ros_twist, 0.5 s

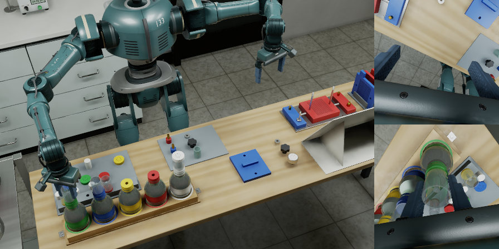R 584 -422 1007, 0 0 -100, -55 -83 0, 36. L 372 420 1119, 1 0 -100, 29 -96 1, 110. Base. Camera 1575 -303 2169, -69 22 -69, 33 94 -3

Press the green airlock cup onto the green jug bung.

right_twist: {linear: {x: 0.000, y: 0.000, z: -0.004}, angular: {x: 0.00, y: 0.00, z: 0.00}}
right_gripper: {position: 0.051}
left_twist: {linear: {x: 0.000, y: 0.000, z: 0.000}, angular: {x: 0.00, y: 0.00, z: 0.00}}
left_gripper: {position: 0.110}
cmd_vel: {linear: {x: 0.000, y: 0.000}, angular: {z: 0.000}}
